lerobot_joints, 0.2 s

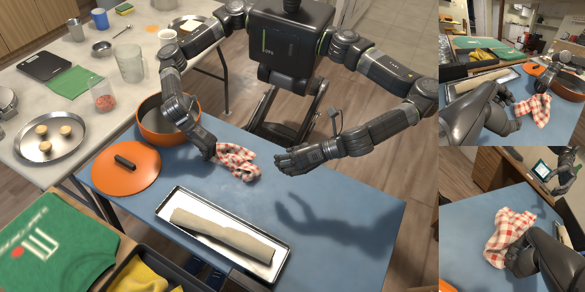R joints 81 24 -72 71 102 -73 -61, 555 -46 775, 1 1 -100, -16 99 1, 0, tips 16 34 124, 21 46 124, 5 47 124, -13 47 122, -27 49 110. L joints 99 69 -91 96 132 -46 5, 520 225 911, -24 -68 -69, -94 34 0, 36, tips 15 -21 125, 21 -72 125, 4 -73 125, -12 -73 121, -28 -75 109. Torso joints 179. Base. Camera 1166 395 1691, -55 -35 -76, -54 84 0
{"right_j1.pos": 81.1, "right_j2.pos": 24.4, "right_j3.pos": -72.0, "right_j4.pos": 70.6, "right_j5.pos": 102.5, "right_j6.pos": -73.1, "right_j7.pos": -60.5, "right_grip.pos": 0, "right_thumb_x.pos": 15.7, "right_thumb_y.pos": 33.8, "right_thumb_z.pos": 123.7, "right_index_x.pos": 20.7, "right_index_y.pos": 46.2, "right_index_z.pos": 124.2, "right_middle_x.pos": 5.0, "right_middle_y.pos": 47.3, "right_middle_z.pos": 124.2, "right_ring_x.pos": -12.8, "right_ring_y.pos": 47.2, "right_ring_z.pos": 121.8, "right_little_x.pos": -27.5, "right_little_y.pos": 48.8, "right_little_z.pos": 109.5, "left_j1.pos": 98.6, "left_j2.pos": 69.1, "left_j3.pos": -90.9, "left_j4.pos": 96.5, "left_j5.pos": 132.2, "left_j6.pos": -46.3, "left_j7.pos": 5.1, "left_grip.pos": 38, "left_thumb_x.pos": 15.0, "left_thumb_y.pos": -21.2, "left_thumb_z.pos": 124.7, "left_index_x.pos": 20.9, "left_index_y.pos": -72.4, "left_index_z.pos": 125.0, "left_middle_x.pos": 4.4, "left_middle_y.pos": -72.7, "left_middle_z.pos": 125.1, "left_ring_x.pos": -12.3, "left_ring_y.pos": -73.0, "left_ring_z.pos": 121.1, "left_little_x.pos": -27.7, "left_little_y.pos": -74.7, "left_little_z.pos": 108.9, "t1.pos": 179.1, "forward.pos": 0.0, "left.pos": 0.0, "turn_left.pos": 0.0}

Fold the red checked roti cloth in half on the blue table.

{"right_j1.pos": 80.7, "right_j2.pos": 24.4, "right_j3.pos": -72.1, "right_j4.pos": 70.5, "right_j5.pos": 102.5, "right_j6.pos": -73.1, "right_j7.pos": -60.7, "right_grip.pos": 0, "right_thumb_x.pos": 19.2, "right_thumb_y.pos": 63.5, "right_thumb_z.pos": 110.5, "right_index_x.pos": 18.9, "right_index_y.pos": 30.4, "right_index_z.pos": 116.3, "right_middle_x.pos": 5.0, "right_middle_y.pos": 39.3, "right_middle_z.pos": 120.2, "right_ring_x.pos": -12.7, "right_ring_y.pos": 47.4, "right_ring_z.pos": 121.8, "right_little_x.pos": -27.5, "right_little_y.pos": 48.8, "right_little_z.pos": 109.5, "left_j1.pos": 98.6, "left_j2.pos": 69.1, "left_j3.pos": -90.9, "left_j4.pos": 96.4, "left_j5.pos": 132.2, "left_j6.pos": -46.4, "left_j7.pos": 5.1, "left_grip.pos": 38, "left_thumb_x.pos": 14.5, "left_thumb_y.pos": -21.4, "left_thumb_z.pos": 123.9, "left_index_x.pos": 20.9, "left_index_y.pos": -72.4, "left_index_z.pos": 124.9, "left_middle_x.pos": 4.4, "left_middle_y.pos": -72.8, "left_middle_z.pos": 125.1, "left_ring_x.pos": -12.4, "left_ring_y.pos": -72.8, "left_ring_z.pos": 121.1, "left_little_x.pos": -27.7, "left_little_y.pos": -74.6, "left_little_z.pos": 108.9, "t1.pos": 178.8, "forward.pos": 0.0, "left.pos": 0.0, "turn_left.pos": 0.0}
